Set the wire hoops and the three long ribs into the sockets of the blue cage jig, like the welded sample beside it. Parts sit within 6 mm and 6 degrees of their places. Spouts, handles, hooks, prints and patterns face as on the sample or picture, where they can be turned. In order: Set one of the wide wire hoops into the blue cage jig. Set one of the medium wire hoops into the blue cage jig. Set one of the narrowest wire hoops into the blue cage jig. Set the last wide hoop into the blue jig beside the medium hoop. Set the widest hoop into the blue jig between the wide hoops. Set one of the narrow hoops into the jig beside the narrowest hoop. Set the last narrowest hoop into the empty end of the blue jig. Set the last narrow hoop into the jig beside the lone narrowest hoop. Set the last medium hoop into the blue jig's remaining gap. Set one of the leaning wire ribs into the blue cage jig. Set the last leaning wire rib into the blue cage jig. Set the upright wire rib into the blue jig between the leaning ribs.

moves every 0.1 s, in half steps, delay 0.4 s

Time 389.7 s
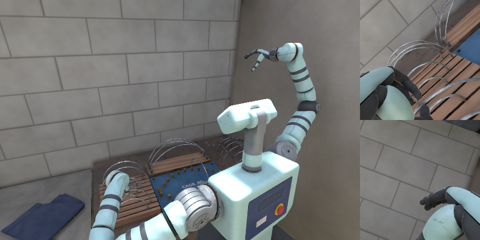C524 R590535513437570534482445581080t513490603i518589604m503590605e656583473 L435679434509599511536508407006t514474591i515447591m505464562e444651335

Lt500497500i501505500
Lt500498500i501505500
Lt500497500i501505500
Lt500497500i500505500
Lt500499500i500502500
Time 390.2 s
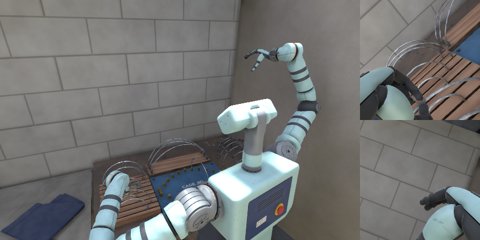C524 R590535513437570534482445581080t513490603i518589604m503590605e656583473 L435679434509599511536507407001t515470591i515451592m505464562e444651334

Lt501494496i501506496m500500499
Lt502486490i503513490m500500497
Lt503481486i504517486
Lt503483489i504515488m500500497
Lt503483489i504516488m500500497
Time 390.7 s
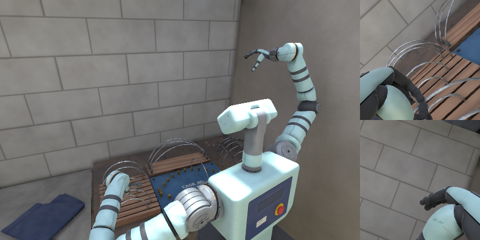C524 R590535513437570534482445581080t513490603i518589604m503590605e656583473 L435679434509599511536507407000t515468590i516456591m505464562e444651334

Lt503482488i504517487
L502498499m500500497
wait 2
L502488499m500500498
L504476498
L502464499500506500500
L502454499500514500500m500499498
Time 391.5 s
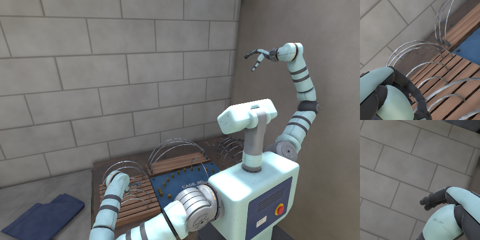C524 R590535513437570534482445581080t513490603i518589604m503590605e656583473 L435679434509599511536508407000t515467590i516456591m505464556e444651335

L504442500502522499500e489474510
L509434505502528499500e487476519
L519432513500534500500
L532436521500536500500
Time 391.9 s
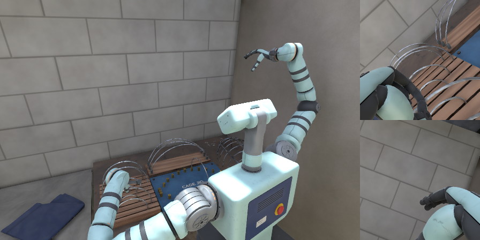C524 R590535513437570534482445581080t513490603i518589604m503590605e656583473 L435675434509599511534507406000t515467590i516456591m505464555e443648335

L544446528502536499500
L551456534502536499500
L557466537502536499500
L561474540502536499500
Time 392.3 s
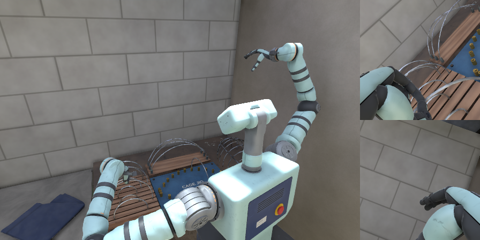C524 R590535512437570534482445581080t513490603i518589604m503590605e656583473 L437662435512599509514508401000t515467590i516456591m505463553e440642339

L563482541502538499500e493516576
L563488541502538499500
L563492541502536499500
L563494541502536499500
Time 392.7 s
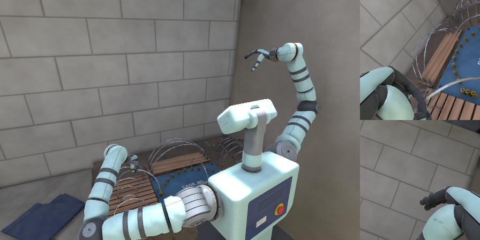C524 R590535513438570534482445581080t513490603i518589604m503590605e656583473 L450652444514599506483508402000t515467590i516456591m505463553e435639354

L563496541501536497500
L563498541502536499500
L562500539502536499500
L562502539502534499500e527516578
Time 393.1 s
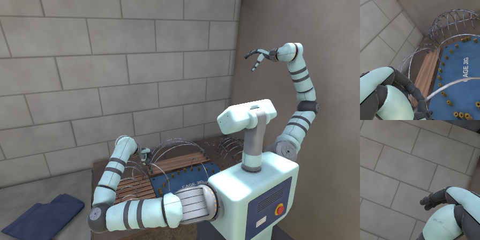C524 R590535513438570534482445581080t513490603i518589604m503590605e656583473 L463650454516599502455509411000t515467590i516456591m505463553e435642371

L562506539502534499500
L562510539502536499500
L560520538502536499500
L556528536502536499500
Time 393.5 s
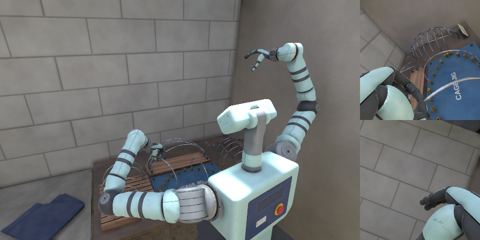C524 R590535513437570534482445581080t513490603i518589604m503590605e656583473 L475650462516599498435510425000t515467590i516456591m505463553e438643384

L547536529502534499500
L534542522502528499500
L521548512503518501500
L510550502
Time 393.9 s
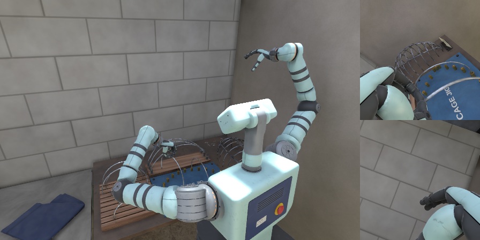C524 R590536513437570534482445581080t513490603i518589604m503590605e656583473 L491655473516599494415510448000t515467590i516456591m505463553e447646404

L503538497500500500500
L498524496
L499510498
hold
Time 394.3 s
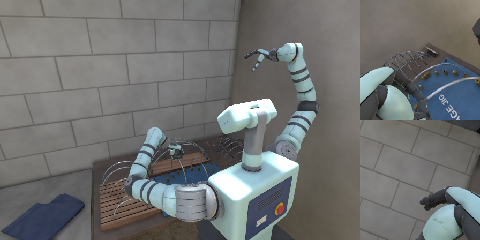C524 R590536513437570534482445581080t513490603i518589604m503590605e656583473 L497664478515599492407511464000t515467590i516456591m505463553e453649410

hold
hold
hold
L498498496
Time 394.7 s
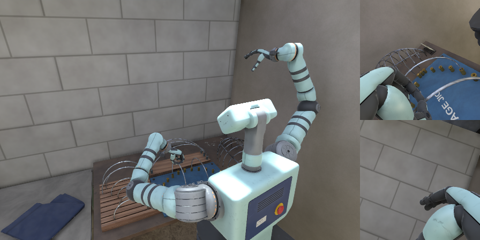C524 R590535513437570534482445581080t513490603i518589604m503590605e656583473 L497670478515599491407511464000t515467590i516456591m505463553e454653409

L498500496
L498506496503502501500t503483489i504517486
L500508496
L500506496503502501500
L498506496
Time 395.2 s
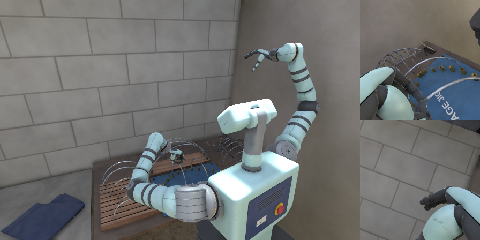C524 R590536513437570534482445581080t513490603i518589604m503590605e656583473 L497670478514599492407511464000t515467590i516456591m505463553e454653409

L498506496
L499504498
L501504497
L500508496
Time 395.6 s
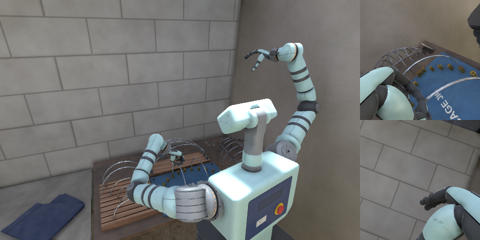C524 R590536513437570534482445581080t513490603i518589604m503590605e656583473 L497672478514599493407511466000t515467590i516456591m505463553e454655408

L498510496
L499512498
L499514498
L500514496
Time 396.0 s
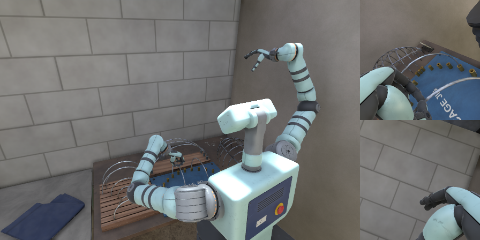C524 R590535513437570534482445581080t513490603i518589604m503590605e656583473 L497674478514599493407510466000t515467590i516456591m505463553e454656408

L500512496
L499506498e507512501
hold
hold
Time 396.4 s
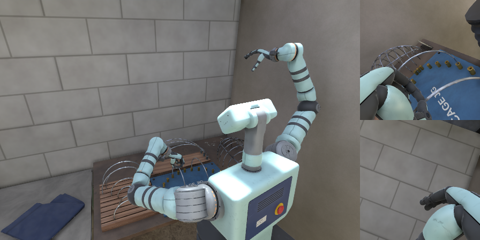C524 R590536513437570534482445581080t513490603i518589604m503590605e656583473 L497677478514599493407510466000t515467590i516456591m505463553e455658407

hold
hold
L500498496
L498498496
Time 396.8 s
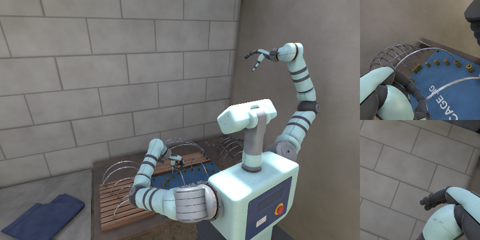C524 R590536513437570534482445581080t513490603i518589604m503590605e656583473 L497680478514599493407511466000t515467590i516456591m505463553e456660407

hold
L498496496
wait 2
L500500496t502487492i503514489
Lt501495498i501505497
Lt500501500i500499500
Lt500501500
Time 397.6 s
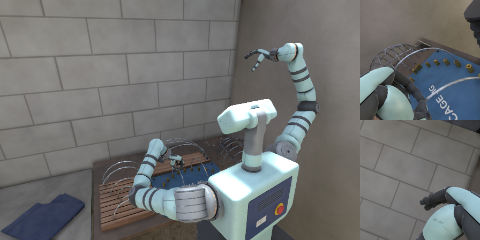C524 R590536513437570534482445581080t513490603i518589604m503590605e656583473 L497680477514599493407510466000t515467590i516456591m505463553e456660407

Lt500502500i500498500
Lt500503500i499498500
L499496498t500507501i499493500m500500501
L499492498t500508501i499491500m500501505
L498480496t500505500i499494500m500502506
L496472495500498500500t500501500m500501506
L485468487500488500500m500500505
L471470480500476500500
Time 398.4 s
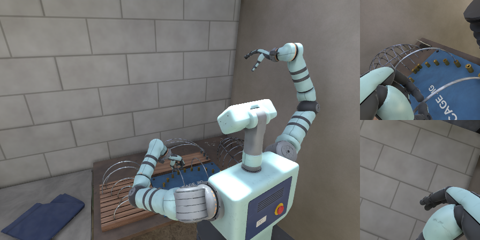C524 R590536513437570534482445581080t513490603i518589604m503590605e656583473 L497680477514599493407510466000t515470590i515453591m505463553e456660407

L456478472500468500500
L446484465498466501500
L442490465498464501500
L442494465498464501500m500500501
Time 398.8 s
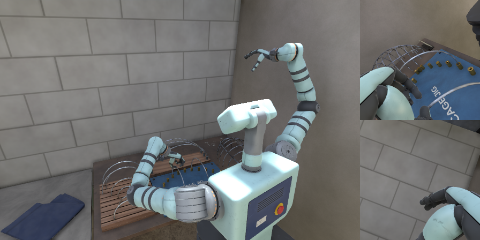C524 R590536513437570534482445581080t513490603i518589604m503590605e656583473 L496675477514599493408510462007t514475590i515447591m505464560e453657406

L444494464498464501500e478504439
L445496466498464501500
L443498467498464501500
L443496467498464501500
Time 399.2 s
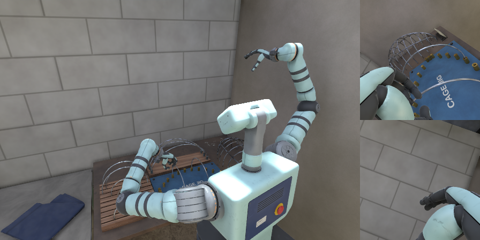C524 R590535513437570534482445581080t513490603i518589604m503590605e656583473 L483672469514599497423509437007t514474590i515447591m505464562e444657390

L445496466500464500500
L444498464500464500500
L444498464498464501500
L445500466498464501500e496494449
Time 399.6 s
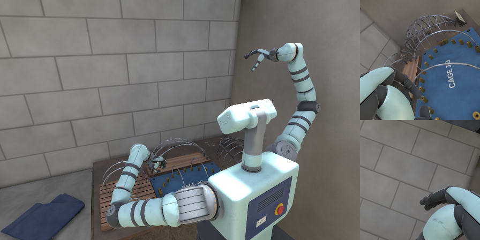C524 R590535513437570534482445581080t513490603i518589604m503590605e656583473 L471671462514599500444508418007t514474590i515447591m506464562e441656376

L445502466497464499500e500496452
L443504467497464499500e500492452
L445508468498464501500e502492453
L447512467498464501500e503494454
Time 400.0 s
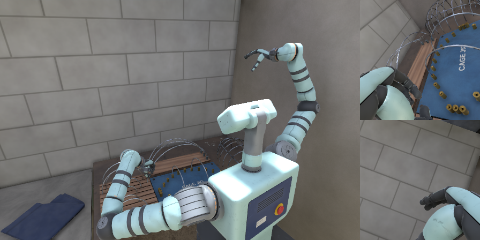C524 R590535513437570534482445581080t513490603i518589604m503590605e656583473 L459671456514599503465508406007t514474590i515447591m506464562e439655365

L447516467498464501500e507498457
L450522468498464501500
L457530474498466501500
L467538480498468501500
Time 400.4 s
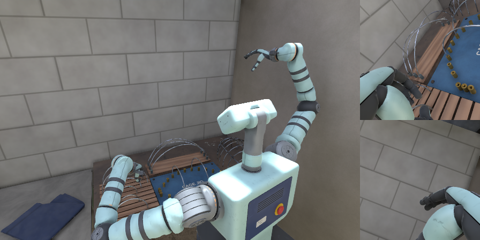C524 R590535513437570534482445581080t513490603i518589604m503590605e656583473 L447673449513599505493506400007t514474590i515447591m506464562e439654354

L478540486500472500500
L489540490500478500500
L496540495498486501500
L499540498
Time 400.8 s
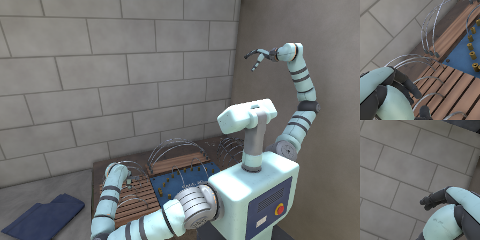C524 R590535513437570534482445581080t513490603i518589604m503590605e656583473 L436678442512599507520505402007t514474590i515447591m506464562e441654345

L502530499500500500500
L502518499
L502508499
hold
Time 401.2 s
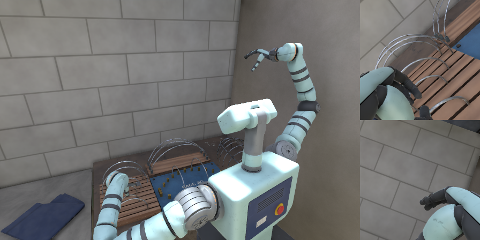C524 R590535513437570534482445581080t513490603i518589604m503590605e656583473 L432688440511599508536504407007t514474590i515447591m506464562e444658342

hold
hold
hold
L502496499
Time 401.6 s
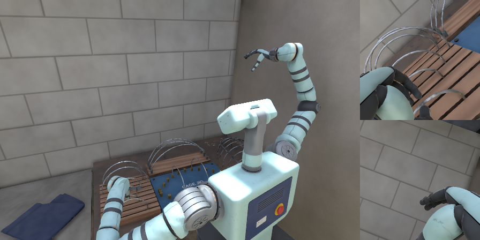C524 R590535513437570534482445581080t513490603i518589604m503590605e656583473 L432693440511599508536504407007t514474590i515447591m506464562e445661342

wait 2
Lt500498500i500502500
L501500497t500496500i500505500
hold
Lt500497500i500505500
Lt500498500i500505500
Lt500498500i500505500
Lt500497500i501505500
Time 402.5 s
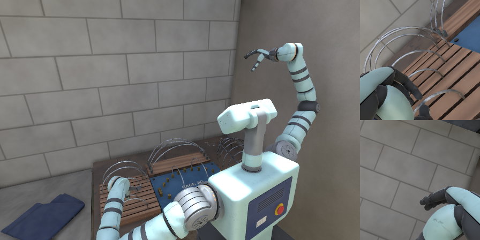C524 R590535513437570534482445581080t513490603i518589604m503590605e656583473 L432693440511599508536504407003t514472591i515449592m506464562e445661342

Lt500496500
Lt501497498i501503498
Lt502490494i502510493m500500498
L502496499t503484488i504516487m500500497
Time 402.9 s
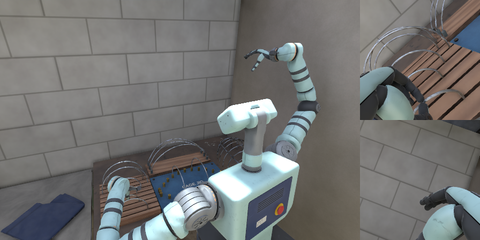C524 R590535513437570534482445581080t513490603i518589604m503590605e656583473 L432693440511599508536504407000t514470591i516455592m506464562e445661342

L502488499t503482488i504516487
L501478497500502500500t503482488i504517487m500500497e497496503
L501470497500508500500m500500497
L502466499500516500500
L503460501500522500500m500500497
L503454503500528500500
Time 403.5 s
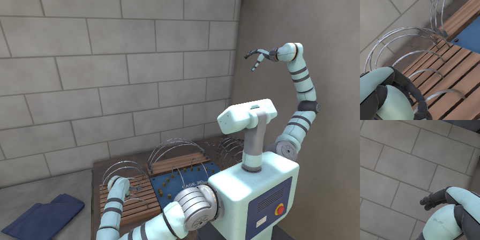C524 R590535513437570534482445581080t513490603i518589604m503590605e656583473 L432693440511599508536504407000t515467590i516457591m506464560e445661343

L511454506500532500500
L523456511500534500500i504517486m500500498
L533464518499536498500
L540472524497536499500
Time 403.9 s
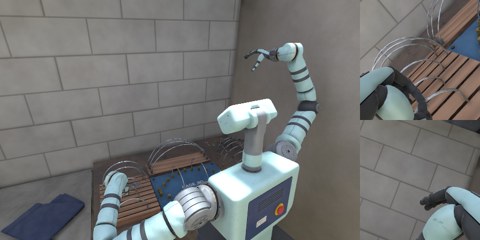C524 R590535513437570534482445581080t513490603i518589604m503590605e656583473 L433686440511599507525504403000t515467590i516457591m506464557e443657343

L543480526498536501500m500499499
L545484525500536500500
L547488525500536500500
L545492525500536500500
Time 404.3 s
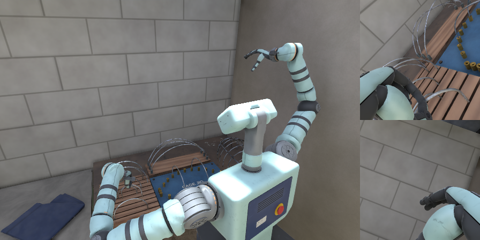C524 R590535513437570534482445581080t513490603i518589604m503590605e656583473 L437677443513599503500503400000t515467590i516457591m506464554e440652349

L545494525500536500500e503512554
L548496526499536498500
L548496526499534498500
L545496525500534500500
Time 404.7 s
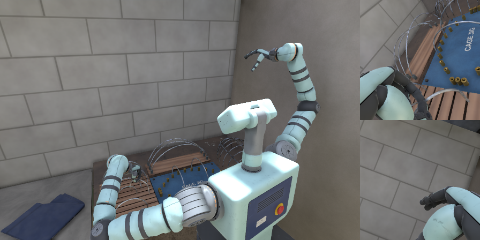C524 R590535513437570534482445581080t513490603i518589604m503590605e656583473 L447674449513599499472502404000t515467590i516457591m506463553e438652359

L545498525500536500500
L545498525502536499500
L545500525502534499500
L545502525500534500500
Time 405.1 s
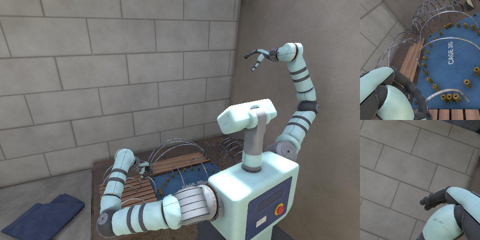C524 R590535513437570534482445581080t513490603i518589604m503590605e656583473 L457674456513599494447502415000t515467590i516457591m506463553e439653371

L545504525501536502500
L544506524501534502500
L539512522500532500500
L534516517500530500500
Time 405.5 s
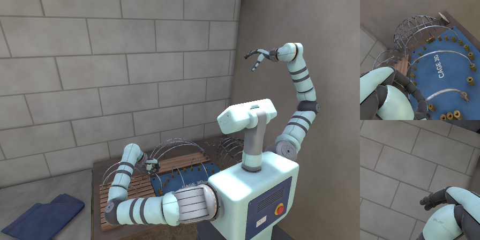C524 R590535513437570534482445581080t513490603i518589604m503590605e656583473 L466674462511599492426502433000t515467590i516457591m506463553e441654383

L526524512500520500500
L517530508503510501500
L508528503503504501500e517524508
L502520499
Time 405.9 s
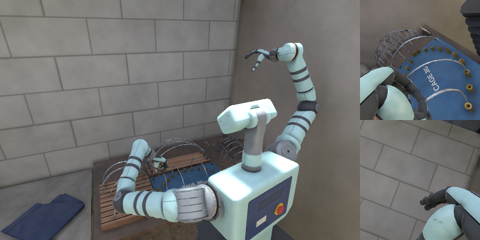C524 R590536513437570534482445581080t513490603i518589604m503590605e656583473 L476676468508599489411502454000t515467590i516457591m506463553e445653395

L498510496500500500500
hold
hold
hold
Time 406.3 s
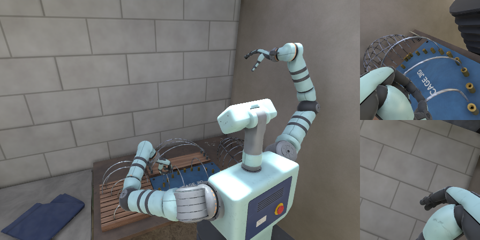C524 R590536513437570534482445581080t513490603i518589604m503590605e656583473 L480683470506599489407502464000t515467590i516457591m506463553e449657399

L501498497
hold
L501502497503502501500
L501506497505502502500
L501508497
L501506497503502501500
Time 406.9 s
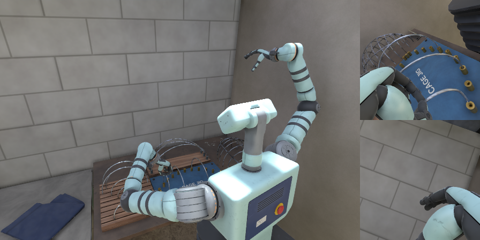C524 R590536513437570534482445581080t513490603i518589604m503590605e656583473 L480684470506599488407502464000t515467590i516457591m506463553e450658399

L501506497
L500504496
L498504496
L499506498
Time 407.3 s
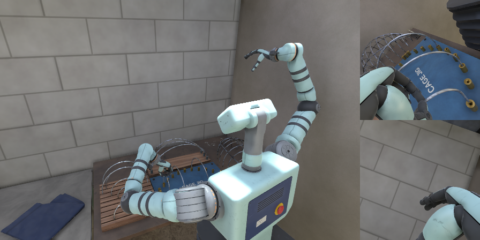C524 R590535513437570534482445581080t513490603i518589604m503590605e656583473 L480686470505599491406502465000t515467590i516457591m506463553e450659399

L501510497
L501512497
L499512498
L499514498
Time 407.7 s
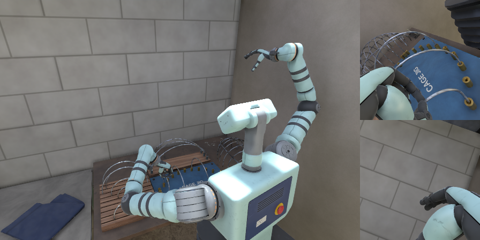C524 R590535513437570534482445581080t513490603i518589604m503590605e656583473 L480688470505599491406501466000t515467590i516457591m506463553e451660398

L501514497
L500510496
hold
L499498498
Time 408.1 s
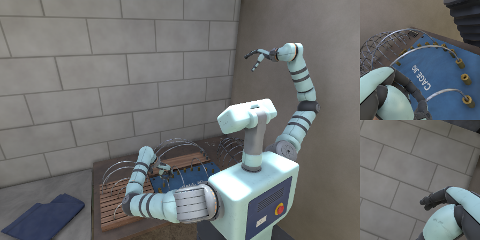C524 R590535513437570534482445581080t513490603i518589604m503590605e656583473 L480691470505599491406501466000t515467590i516457591m506463553e451662398

hold
hold
hold
hold
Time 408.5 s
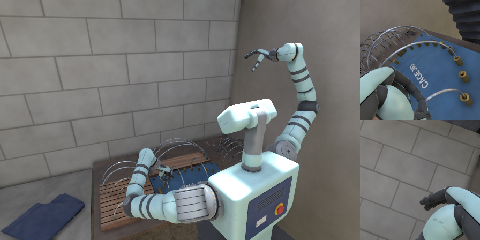C524 R590535513437570534482445581080t513490603i518589604m503590605e656583473 L480694470505599491406502466000t515467590i516457591m506463553e452663398

hold
L498498496
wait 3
Lt501490495i502510494
L501500497t499500500i500501500
Lt500501500i500499500
L498500496t500502500i500498500
Lt501502500i500498500
Lt500503500i499497500
L501496497t500507500i499491500m500501503
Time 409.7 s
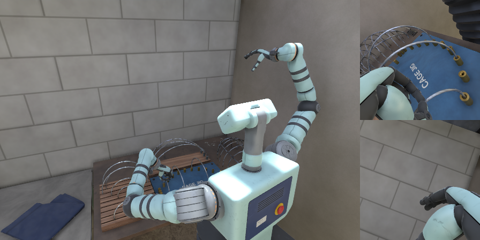C524 R590535513437570534482445581080t513490603i518589604m503590605e656583473 L480694470505599491406502466000t515468590i516457592m506463553e452663398

L501490497t500507500i499491500m500500505
L501480497t499504500i499494500
L500470496500498500500t500500501m500500505
L498458496500488500500m499500504
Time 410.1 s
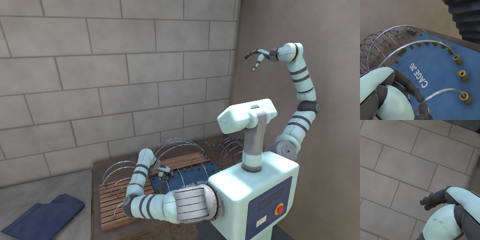C524 R590536513437570534482445581080t513490603i518589604m503590605e656583473 L480694470505599491406501466001t515472590i515453592m506463554e452664397

L495450498500476500500m499500504
L487442501499468498500t500499500
L481438502501466497500m500500501e483480488
L471442505501464497500i500501500
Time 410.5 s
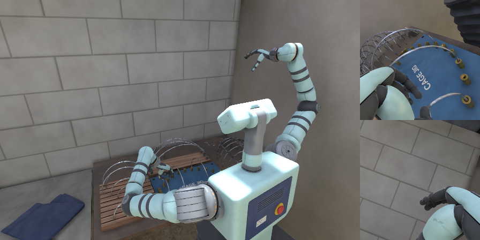C524 R590535513437570534482445581080t513490603i518589604m503590605e656583473 L480688470505600491407501462008t515475591i515447591m506463560e450661397

L461448507499464498500
L454456510500464500500
L449464513500464500500
L444472513499464498500
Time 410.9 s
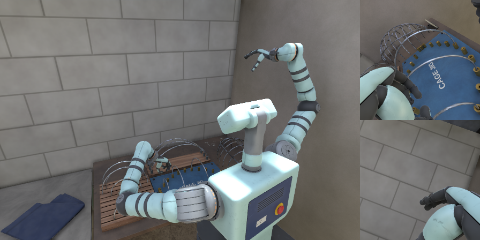C524 R590535513437570534482445581080t513490603i518589604m503590605e656583473 L476677471507599493418502443007t515474591i515446592m505463562e447657395

L442480512502464499500
L440486513502464499500
L438490513500464500500
L438492513500464500500
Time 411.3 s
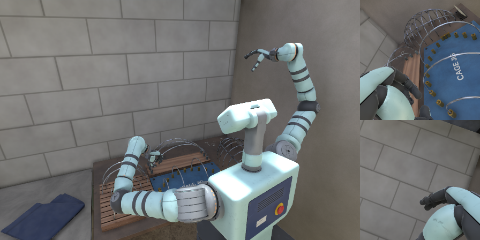C524 R590535513437570534482445581080t513490603i518589604m503590605e656583473 L466668474510599494437502422007t515474591i515447592m505463562e443651392

L441494514502462499500
L441496514503462501500
L438498513501464502500
L438498513500464500500
